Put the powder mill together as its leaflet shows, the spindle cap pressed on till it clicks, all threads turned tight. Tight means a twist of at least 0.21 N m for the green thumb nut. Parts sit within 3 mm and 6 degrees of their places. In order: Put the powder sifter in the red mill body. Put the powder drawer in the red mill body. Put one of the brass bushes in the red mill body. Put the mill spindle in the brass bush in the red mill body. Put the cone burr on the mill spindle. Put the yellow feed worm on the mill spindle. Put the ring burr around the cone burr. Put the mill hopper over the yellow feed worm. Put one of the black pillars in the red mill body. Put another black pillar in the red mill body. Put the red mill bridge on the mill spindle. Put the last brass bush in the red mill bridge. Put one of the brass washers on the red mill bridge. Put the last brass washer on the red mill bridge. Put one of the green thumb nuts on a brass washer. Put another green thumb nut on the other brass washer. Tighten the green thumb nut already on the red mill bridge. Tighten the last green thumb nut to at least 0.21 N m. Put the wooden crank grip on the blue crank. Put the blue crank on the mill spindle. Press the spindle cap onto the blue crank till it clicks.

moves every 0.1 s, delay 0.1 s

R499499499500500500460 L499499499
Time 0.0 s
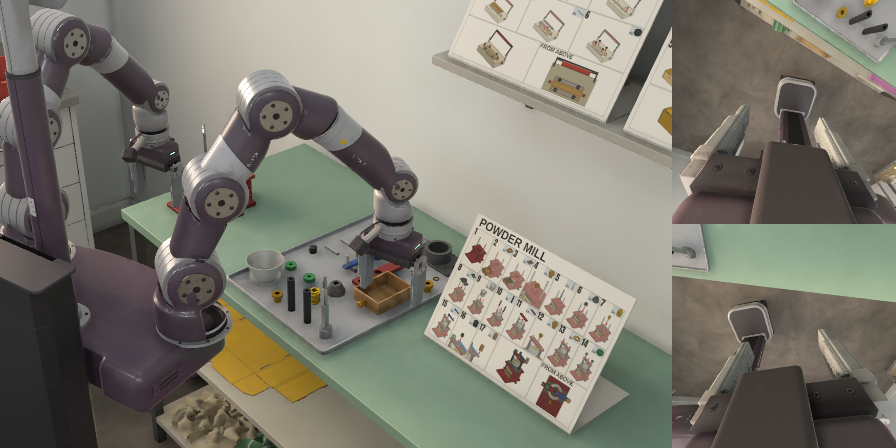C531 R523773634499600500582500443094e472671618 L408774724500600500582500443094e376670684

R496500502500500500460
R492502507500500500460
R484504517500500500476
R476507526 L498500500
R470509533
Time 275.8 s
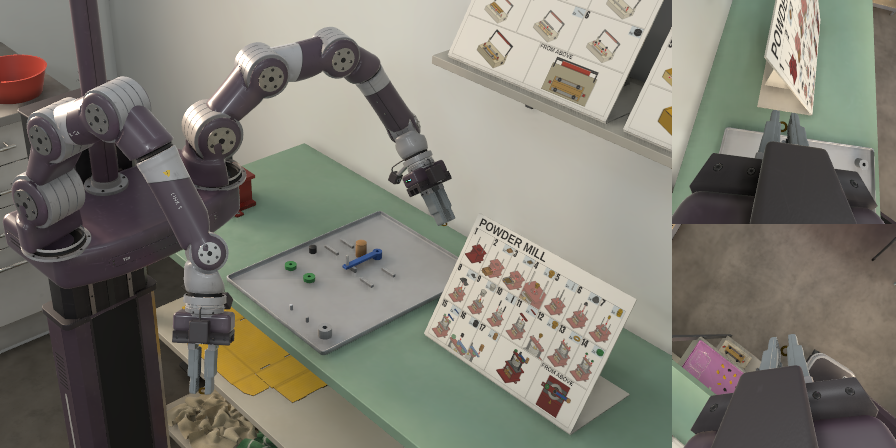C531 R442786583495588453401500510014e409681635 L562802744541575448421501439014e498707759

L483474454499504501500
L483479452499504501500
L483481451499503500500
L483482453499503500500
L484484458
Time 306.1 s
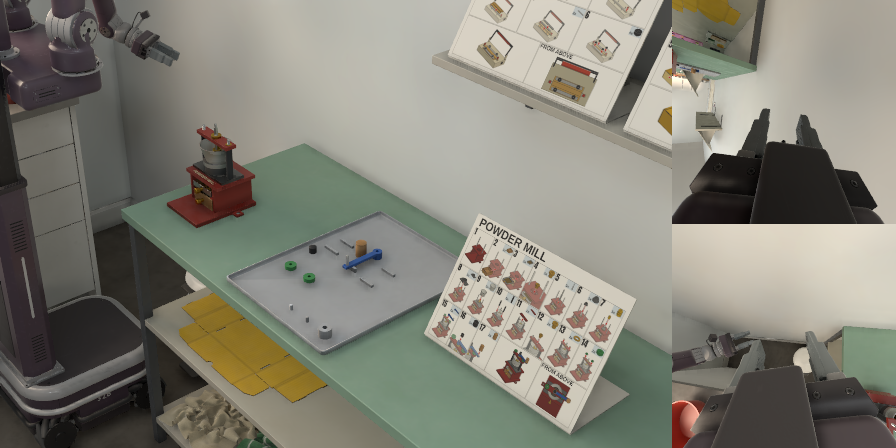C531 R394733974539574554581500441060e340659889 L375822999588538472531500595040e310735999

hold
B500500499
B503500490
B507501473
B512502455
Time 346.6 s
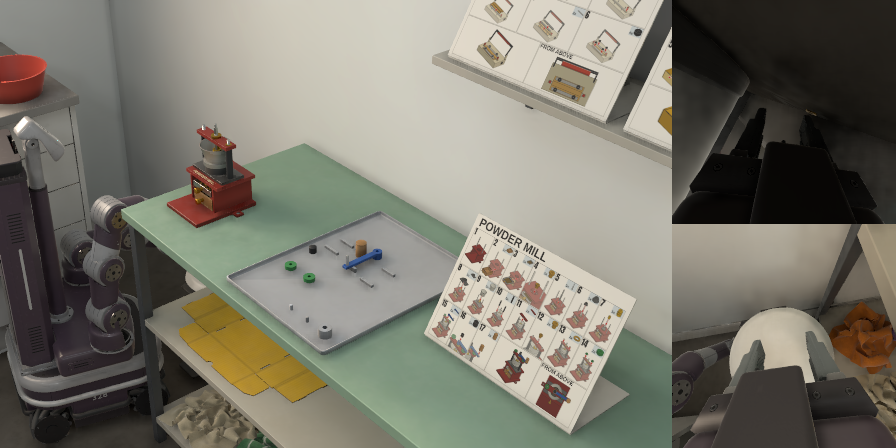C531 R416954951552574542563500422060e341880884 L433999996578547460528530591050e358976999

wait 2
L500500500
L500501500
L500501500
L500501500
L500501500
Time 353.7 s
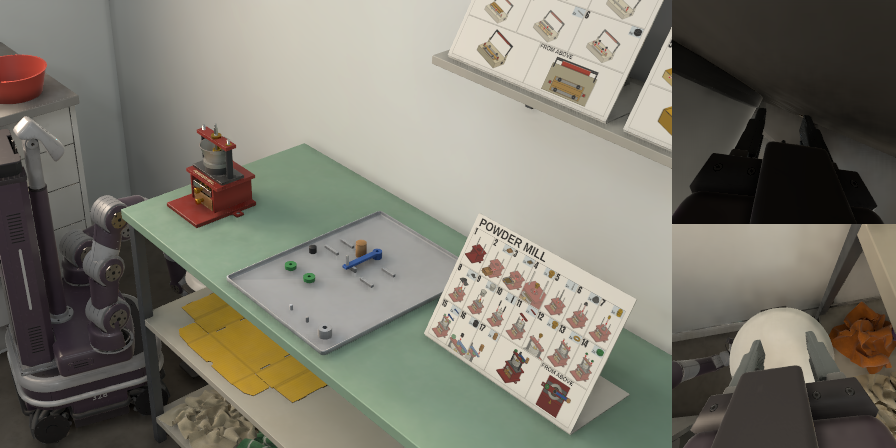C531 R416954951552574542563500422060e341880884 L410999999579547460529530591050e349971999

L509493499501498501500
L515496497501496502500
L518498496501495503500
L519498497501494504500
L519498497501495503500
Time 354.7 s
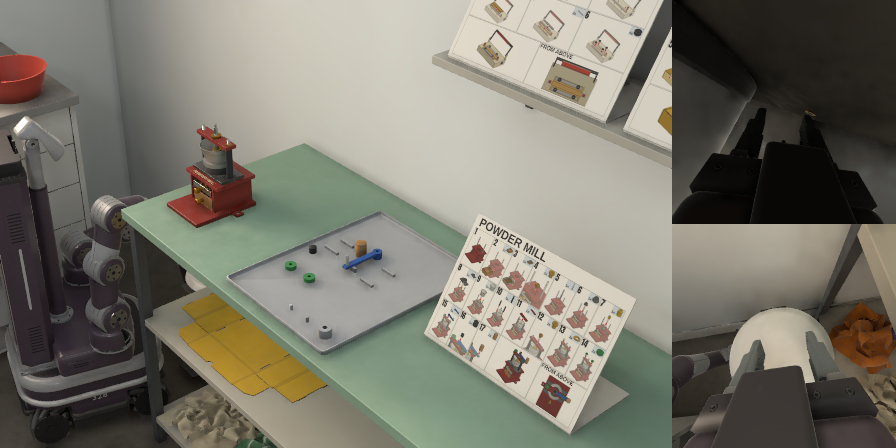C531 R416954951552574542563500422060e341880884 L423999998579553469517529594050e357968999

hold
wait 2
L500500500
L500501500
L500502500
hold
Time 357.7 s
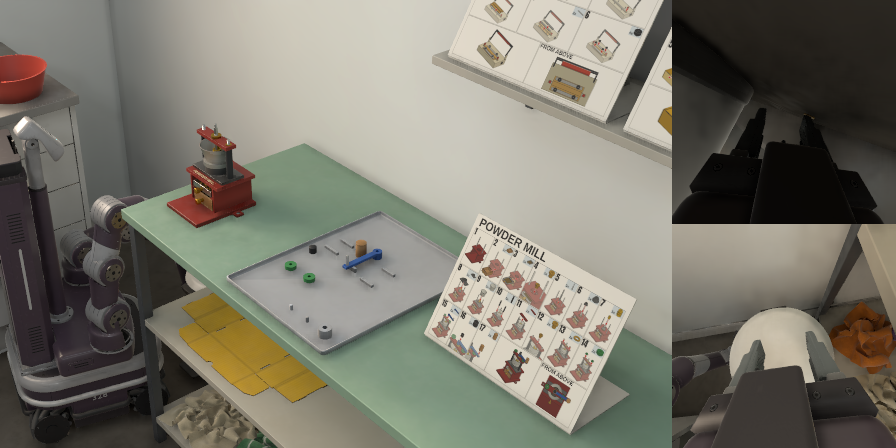C531 R416954951552574542563501422060e341880884 L421999999579552469517529594050e355969999

L494501501
L494501501
L495501501
L495501501
L494501501
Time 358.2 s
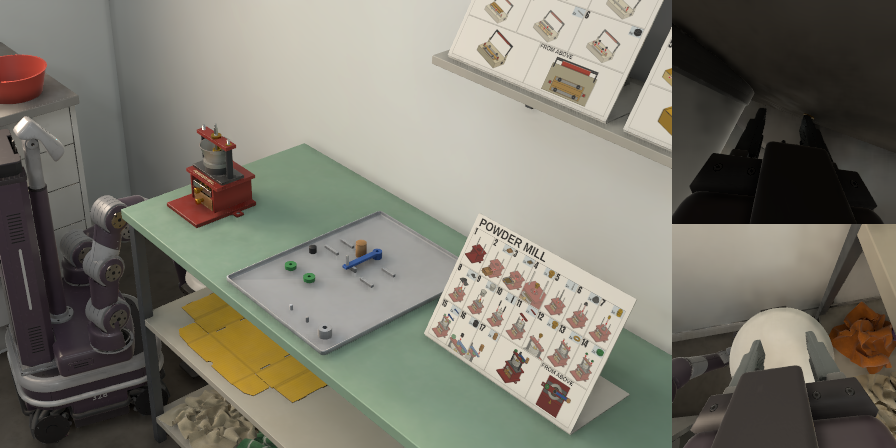C531 R416954951552574542563500422060e341880884 L419999999579553469517529594050e354969999

L494501501
L494501501
L495501501
L495501501
L495501501
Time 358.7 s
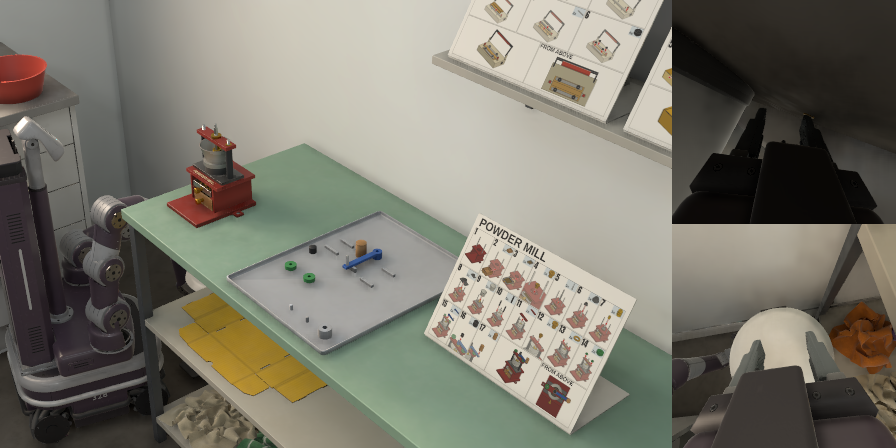C531 R416954951552574542563500422060e341880884 L417999999579553469517529594050e354968999

L494501501
L495501501
L496502500
L496501500
hold
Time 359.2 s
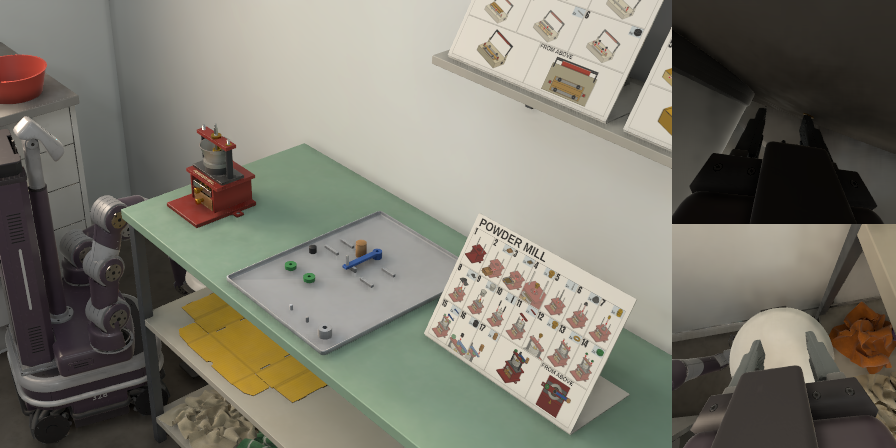C531 R416954951552574542563500422060e341880884 L415999999579553469517529594050e353968999

hold
L498501499
hold
hold
hold
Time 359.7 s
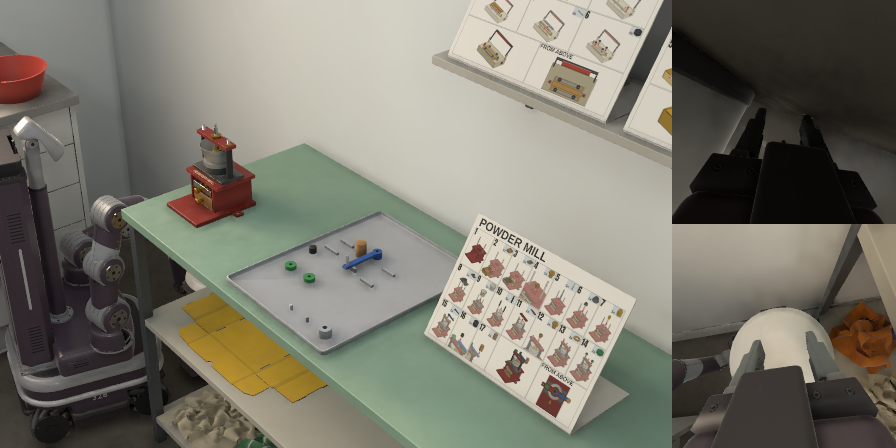C531 R416954951552574542563500422060e341880884 L414999999579553469517529594050e352968999

L498493500
L496485500
L491477502
L485475503500500500496
L481471504
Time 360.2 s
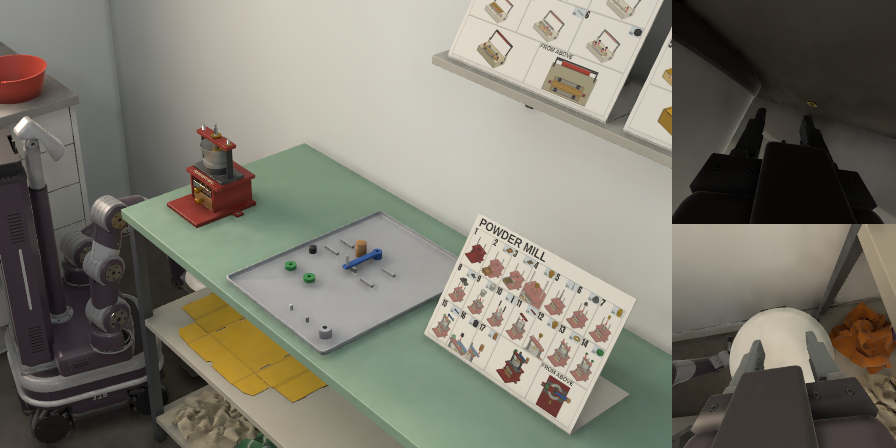C531 R416954951552574542563500422060e341880884 L410999999579553470516529594046e351959999

L479468504500501500496
L480469504
L482473503500501500496
L486478503
L488482502499500500496
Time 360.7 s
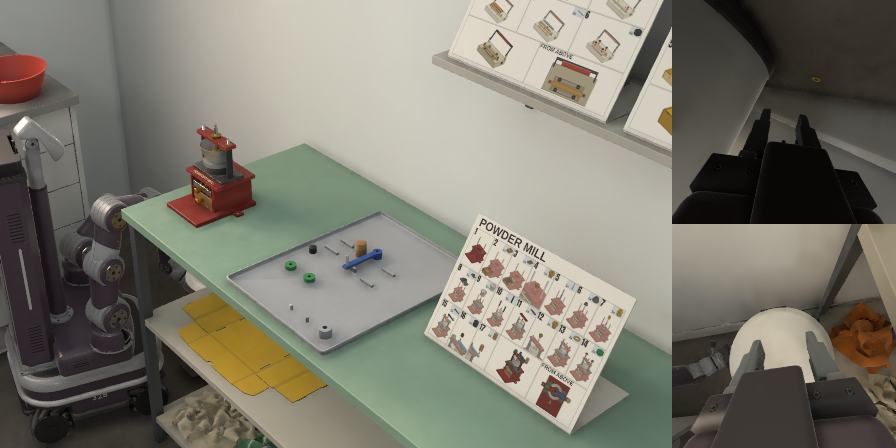C531 R416954951552574542563500422060e341880884 L401999999579554470517529594038e345946999

L493490501
L498496501500500499496
hold
L500499500500501500496
hold
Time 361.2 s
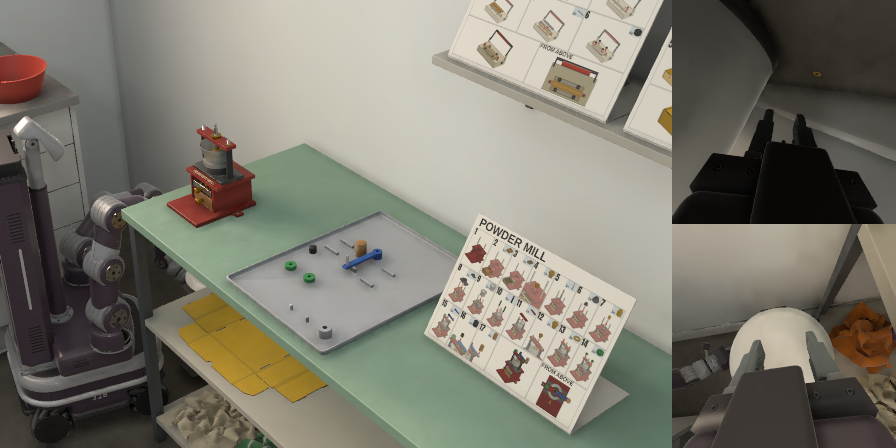C531 R416954951552574542563500422060e341880884 L398999999579553470517529594026e343942999

L500499500500500500500
hold
hold
hold
L501500501499498501500
L502502505497495504500
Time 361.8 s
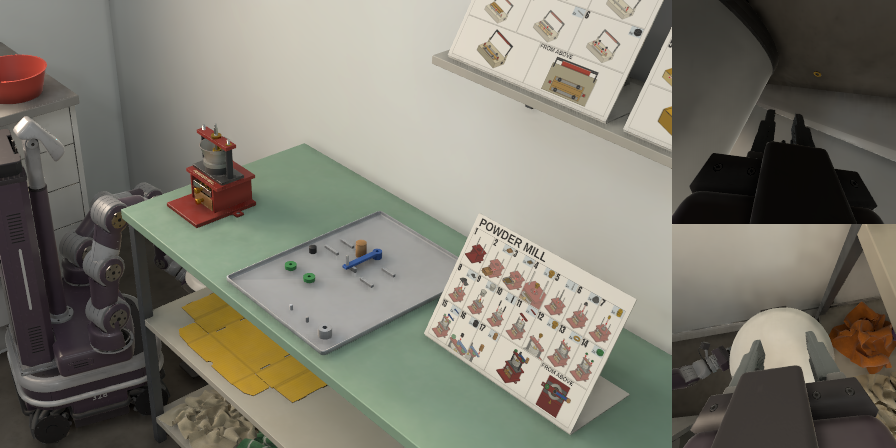C531 R416954951552574542563500422060e341880884 L398999999579553469517529594026e342942999

L503506510494489508500
L505510516491482512500
L505513520488476516500
L504513524485469518500
L502514526481461519500
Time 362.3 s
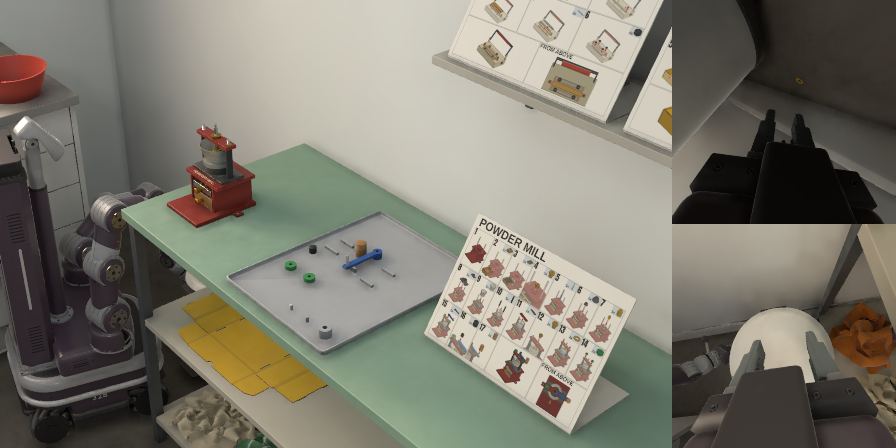C531 R416954951552574542563500422060e341880884 L401999999573567486474546585026e346940999

L500513526479455519500
L497511524478449518500
L494508521477444517500
L491506516477440515500
Re501500500 L489503510478437513500e509493483
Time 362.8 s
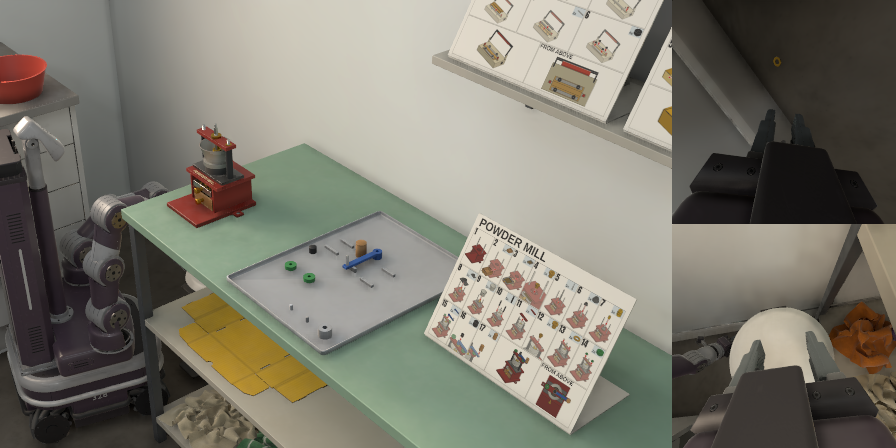C531 R416954951552574542563500422060e341880884 L399999999548587511412548503026e352936999

L488500502479436511500e508494483
L488497494480438510500e508494485
L490495487482441509500e508494487
L492493481483445509500
L493491478485451509500
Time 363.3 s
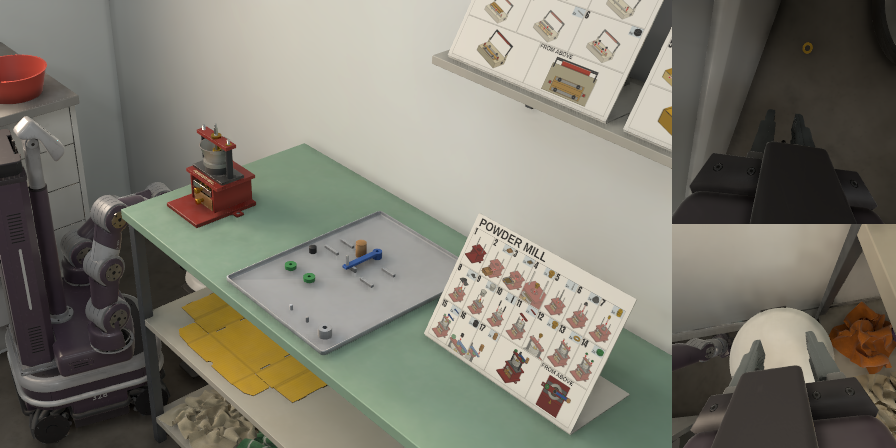C531 R416954951552574542563500422060e341879884 L393999999515598513461518410026e356933998

L496492476488459507500
L497492477490466506500
L499493482492475505500
L500495487495484504500
L500498493497493502500
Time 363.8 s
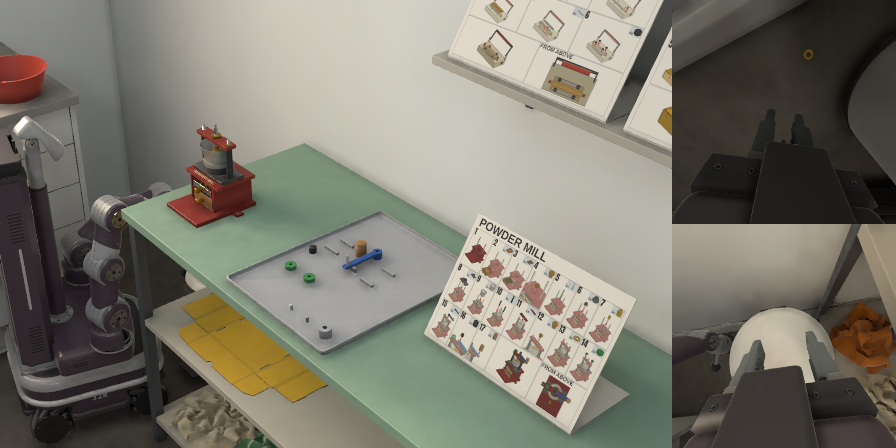C531 R416954951552574542563500422060e341879884 L392999999500600501514501401026e358931995

hold
hold
L505502500500499500500
L511506499500498500500
L518510498500497500500
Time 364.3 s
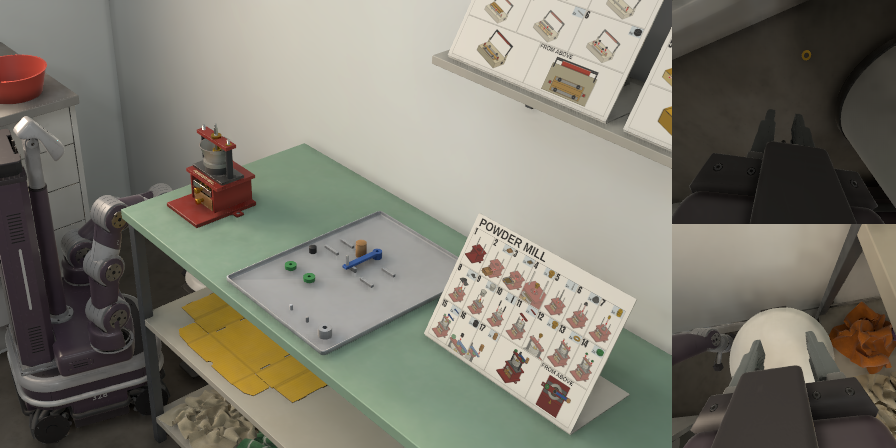C531 R416954951552574542563500422060e341879884 L394999999500600500517500401026e359933995

L524514498500496500500
L527516498501495499500
L527516497501495499500
L527515497500496499500
L525515497500496500500
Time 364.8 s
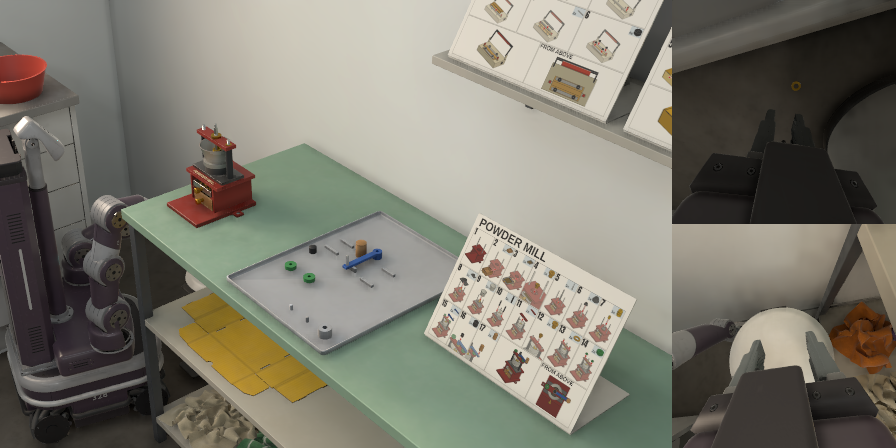C531 R416954951552574542563500422060e341879884 L408999999499600500525500403026e365948992

L519511499500497499500
L512506499500498499500
L507502499
L503501500
hold
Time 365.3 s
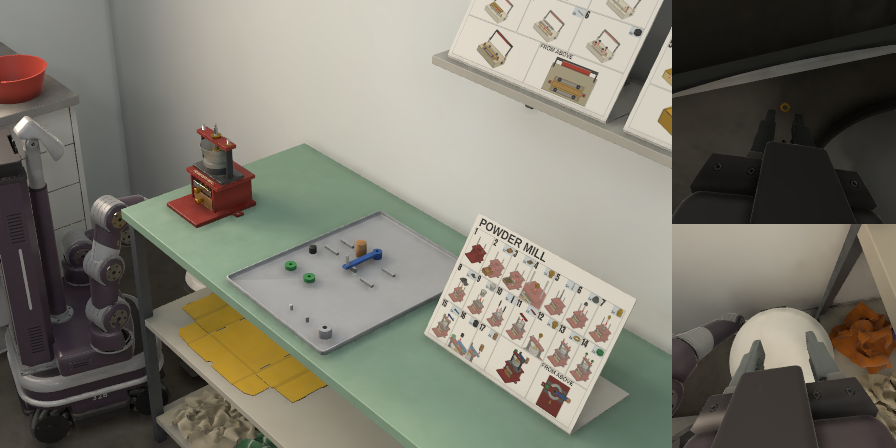C531 R416954951552574542563501422060e341879884 L414999999499600500528500404026e367955991

hold
hold
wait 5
L500503499
L500507499
L501512499
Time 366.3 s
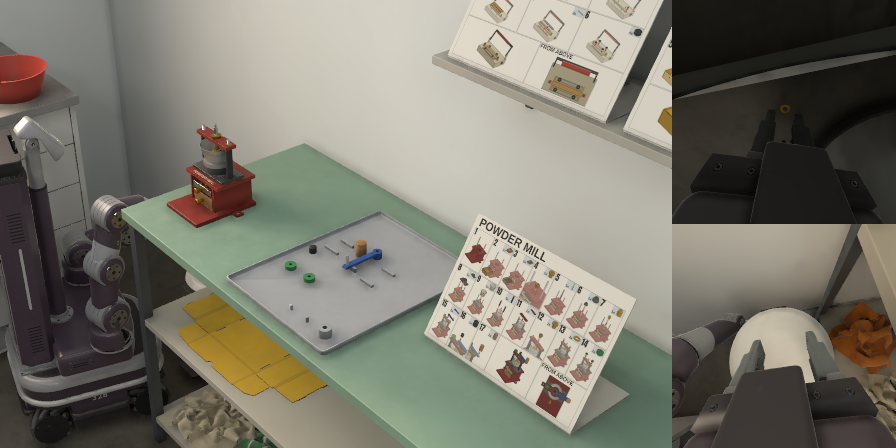C531 R416954951552574542563501422060e341879884 L414999999500600500528500404026e367957991

L502515499
L500513499
L500508500
hold
L500501500
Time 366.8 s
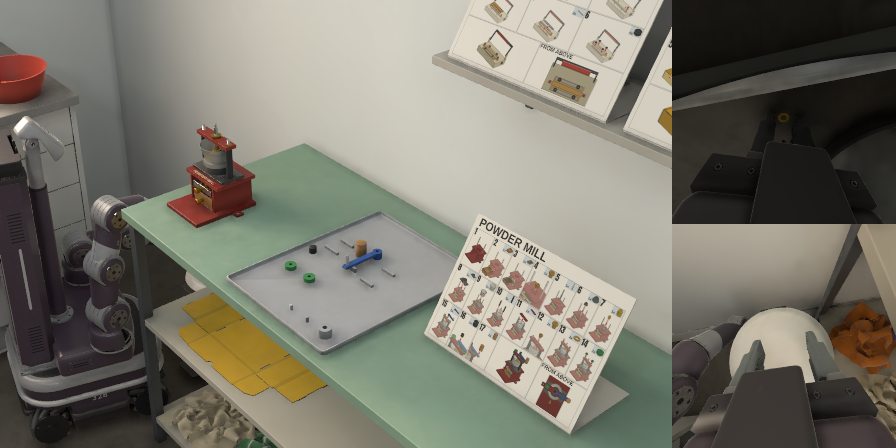C531 R416954951552574542563501422060e341879884 L414999999499600500528500404026e367963991

hold
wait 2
L500500500
L500501500
L500503500
L500503500
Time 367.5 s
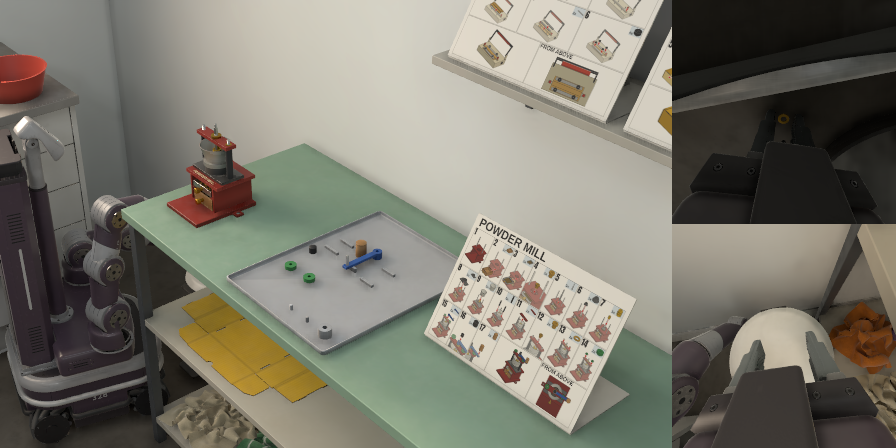C531 R416954951552574542563501422060e341879884 L414999999500600500528500404026e367964991

L500503500501499500500
L500499500500500500500
hold
hold
hold
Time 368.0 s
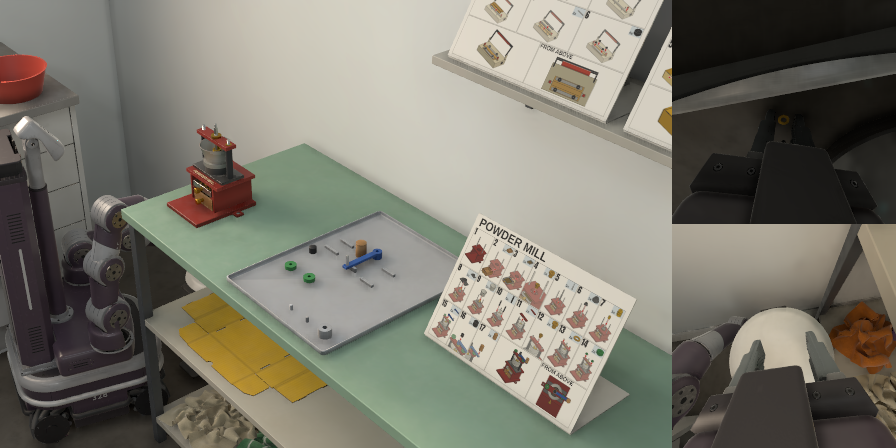C531 R416954951552574542563501422060e341880884 L414999999499600500528500404026e367964991

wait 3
L500500500500499499496
hold
L499500500500500500496
hold
L499500500500500500496
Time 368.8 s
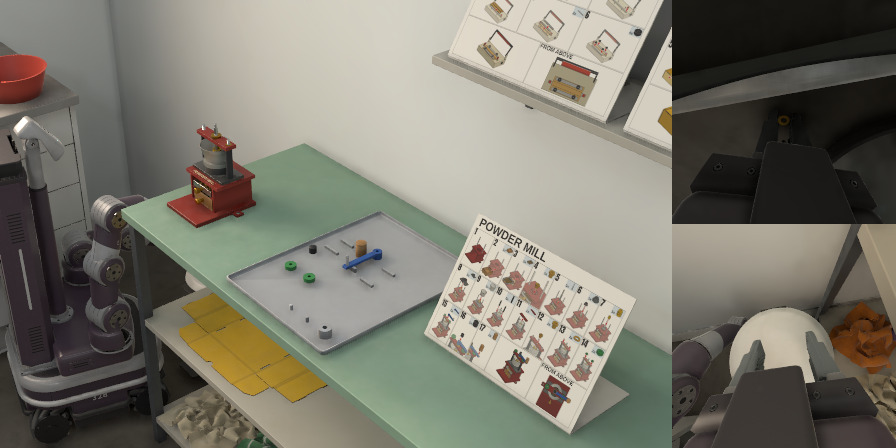C531 R416954951552574542563501422060e341879884 L414999999500600500529500404019e367964991

hold
L500500499500500500496
hold
L500498499
L499493500
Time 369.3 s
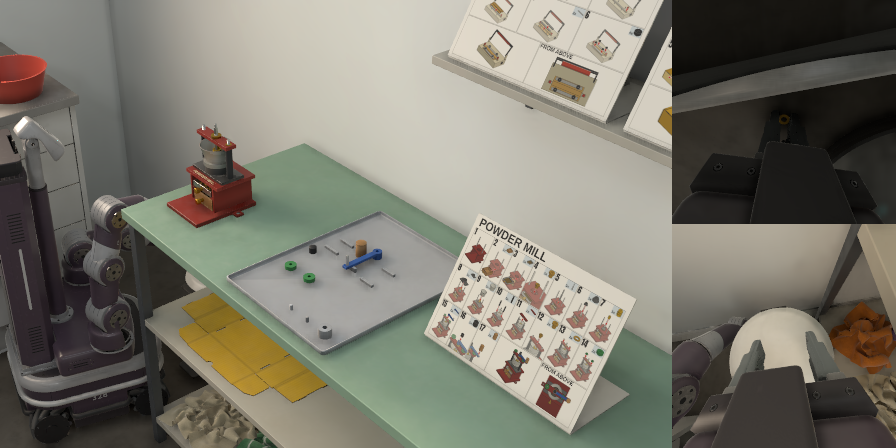C531 R416954951552574542563501422060e341879884 L414999999500600500529500404014e367964991

L499486500
L494476501
L487469501
L479465502
L474464502500500501500
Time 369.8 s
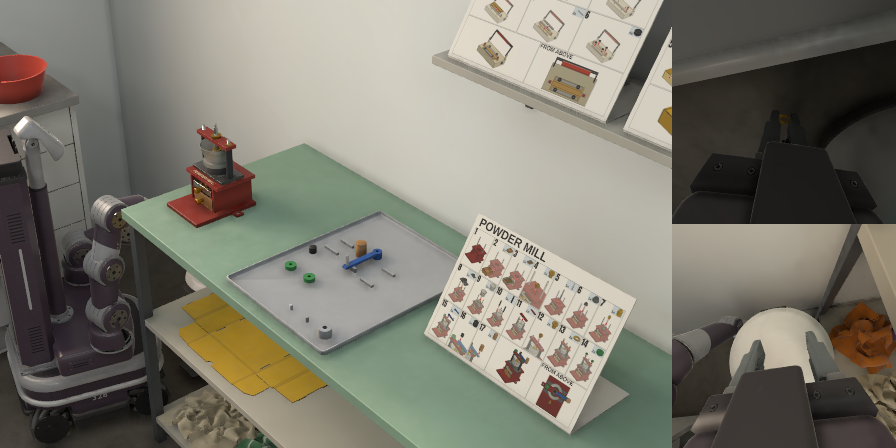C531 R416954951552574542563501422060e341879884 L409999999501600500529500404014e365948992

L473463501
L474462499
L475461496500500501500
L476461494
L477460493
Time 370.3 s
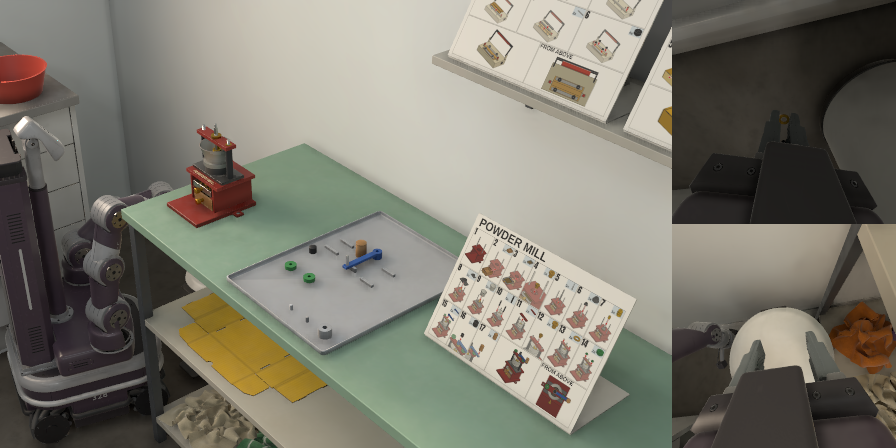C531 R416954951552574542563501422060e341879884 L395999999501600501529500404014e357924991

L478460493500501501500
L479460492
L479460492
L480463492
L483467493
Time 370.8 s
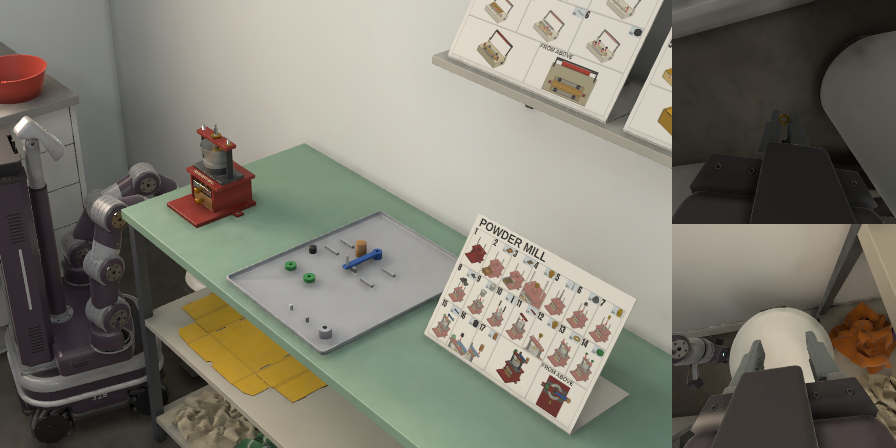C531 R416954951552574542563501422060e341879884 L385999999501600501528501404014e347908987

L487475495499501501500
L491484497
L496492498
hold
L500499500
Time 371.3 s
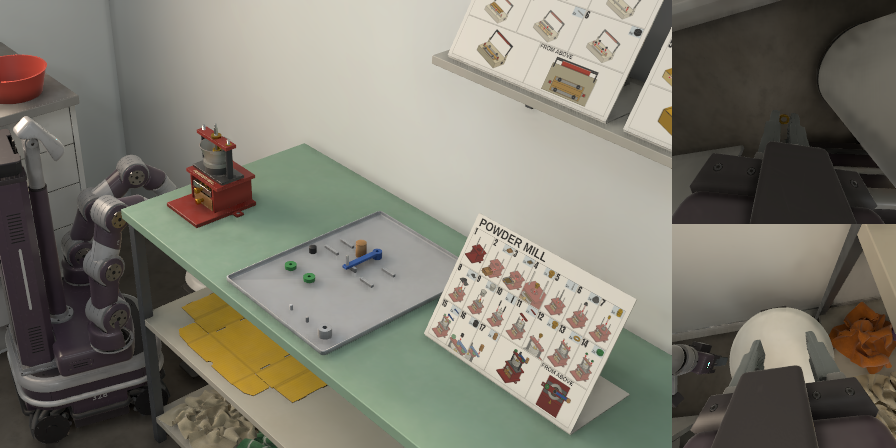C531 R416954951552574542563501422060e341880884 L380999999500600500527500404014e339900983

hold
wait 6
R500497500 L500497500
R500494500e500495500 L500493500e501494500
R499489500e500489500 L500489500e501489500
R499485499e500484500 L500485500e501485500
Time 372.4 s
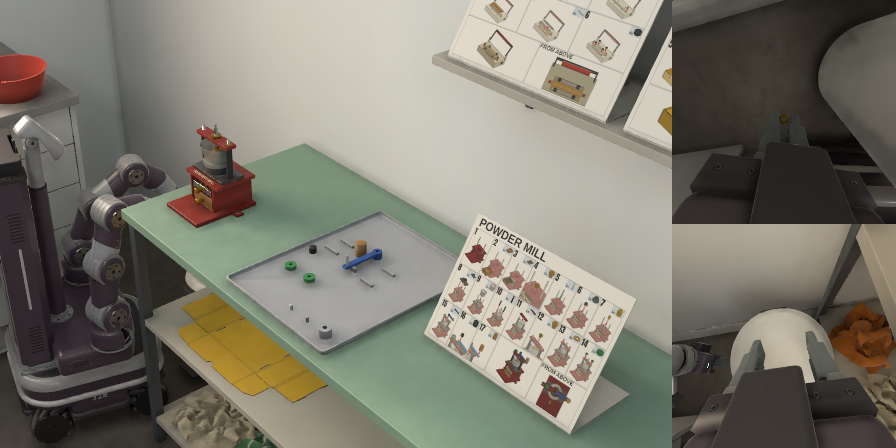C531 R416951951552574542563501422060e341877884 L380999999500600500527500404014e339897984

R500482499e501482500 L499482499e501482500
R500478500e500480500 L500478500e500479499
R500474500e499479499 L500474500e498477499
R499474500e499479499 L499474500e498477499
R499475499e499478499 L499475499e499477499
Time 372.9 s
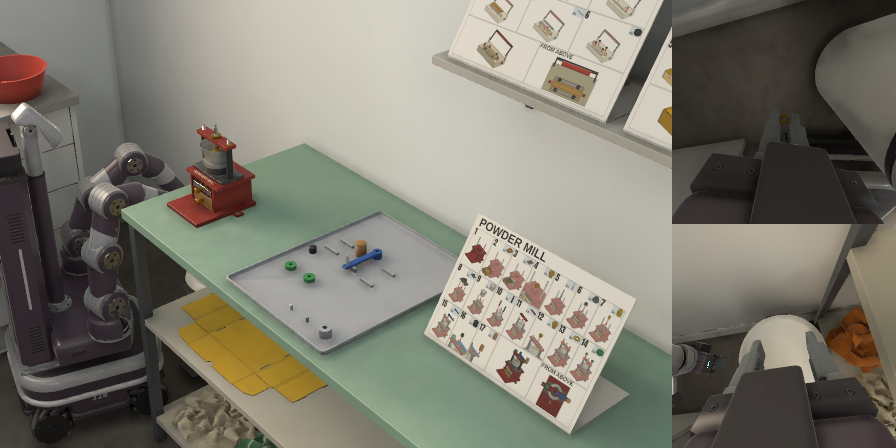C531 R416939951552574542563500422060e341867883 L380995999500600500527500404014e338886983

R500478499e500479500 L500478500e500479500
R500478500e501479500 L500478500e500480500
R500478500e500479500 L500478500e500479500
R499479500e500479500 L500479500e501480500
R499479499e500479500 L500479500e501479500
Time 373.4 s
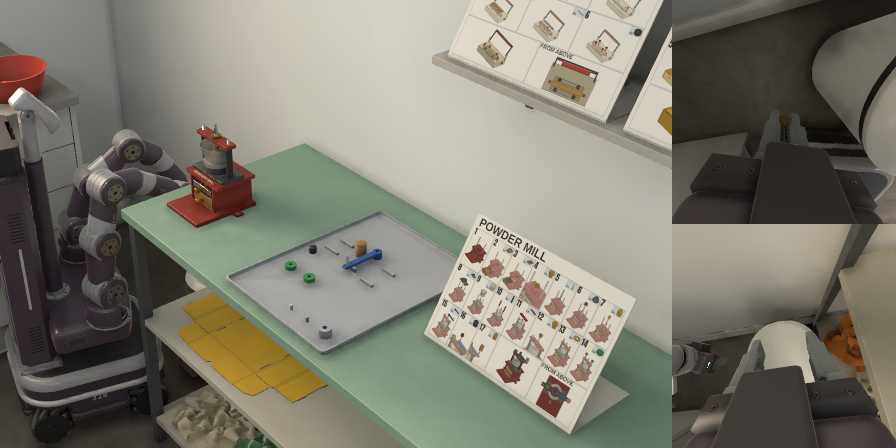C531 R416929951552574542563501422060e341858883 L380985999500600500527500404014e338877983

R499479499e501479500 L500479500e501479500
R500478499e500479500 L500478499e500479499
R500479500e501479501 L499479499e500480499
R500478500e500479500 L499478500e500479500
R499478500e500479500 L500478500e500479500
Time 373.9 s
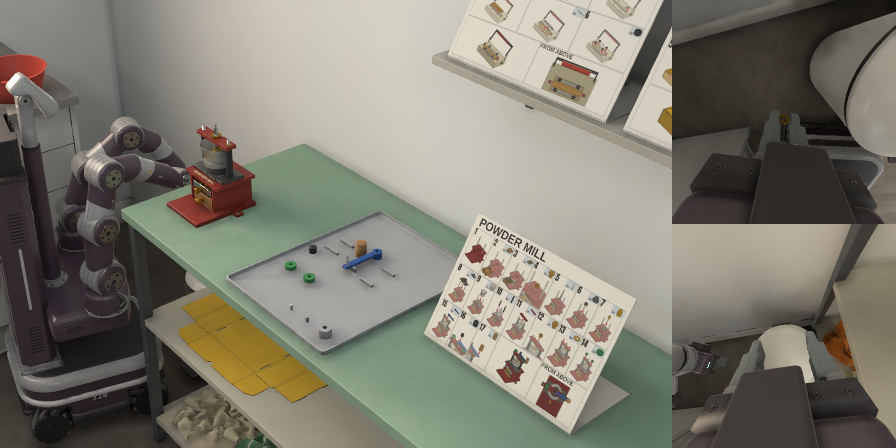C531 R416917951552574542563500422060e341844883 L380973999500600500527500404014e338864983

R499479500e500479500 L500478500e501479500
R500479500e500479500 L500478500e500479500
R500478499e500479500 L500479500e500480500
R499478499e500479500 L500478499e500479500
R499478500e500479500 L500477500e500478500
